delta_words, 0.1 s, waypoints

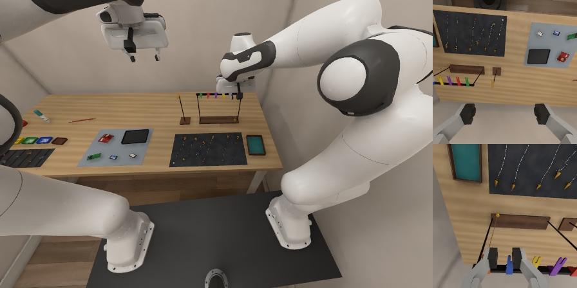R 101 456 692, 0 100 0, -100 0 -10, 19. L -271 223 596, 0 100 0, -99 0 -10, 80. Camera 706, 0 78 62, 100 0 0

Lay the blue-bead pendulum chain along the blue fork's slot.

R left 46 down 26 near 43 tipnear 1 ccw 3 L left 47 near 6 tipaway 0
